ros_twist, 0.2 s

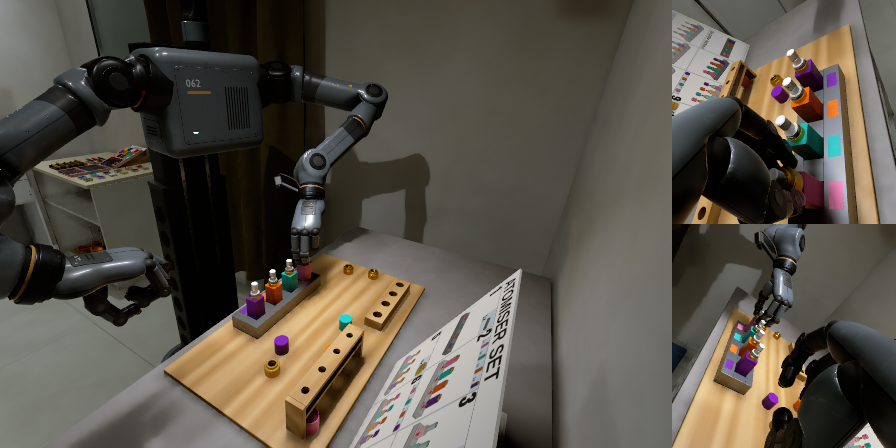R 470 -355 181, 1 34 -94, 4 94 34, 9, tips 18 28 107, 25 64 109, 6 44 75, -13 40 67. L 422 1 101, 1 1 -100, -63 78 1, 20, tips 17 -28 124, 25 -63 125, 6 -66 125, -14 -43 57. Camera 925 -482 493, -58 70 -40, 76 65 4

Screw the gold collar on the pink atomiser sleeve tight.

right_twist: {linear: {x: 0.000, y: 0.000, z: 0.000}, angular: {x: 0.00, y: 0.00, z: 0.00}}
right_gripper: {position: 0.009}
right_thumb: {thumb_x: 0.000, thumb_y: 0.000, thumb_z: 0.000}
right_index: {index_x: 0.000, index_y: 0.000, index_z: 0.000}
right_middle: {middle_x: 0.000, middle_y: 0.000, middle_z: 0.000}
right_ring: {ring_x: 0.000, ring_y: 0.000, ring_z: 0.000}
left_twist: {linear: {x: -0.002, y: -0.001, z: -0.001}, angular: {x: 0.03, y: 0.02, z: -1.79}}
left_gripper: {position: 0.005}
left_thumb: {thumb_x: 0.000, thumb_y: 0.000, thumb_z: 0.000}
left_index: {index_x: 0.000, index_y: 0.000, index_z: 0.000}
left_middle: {middle_x: 0.000, middle_y: 0.000, middle_z: 0.000}
left_ring: {ring_x: 0.000, ring_y: 0.000, ring_z: 0.000}
